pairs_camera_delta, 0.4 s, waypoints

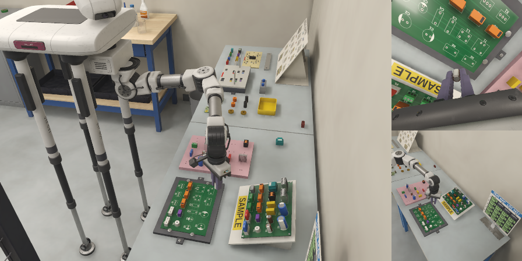R 77 198 1252, 5 81 58, -52 -48 71, 15. Base. Camera 952, -4 -81 -58

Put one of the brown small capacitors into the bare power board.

position x=-76 y=+64 z=-77 rotation rx=-1.6 ry=-26.4 rz=-18.7 grip=-6 | base forward=+0 left=+0 turn_left=+0.0
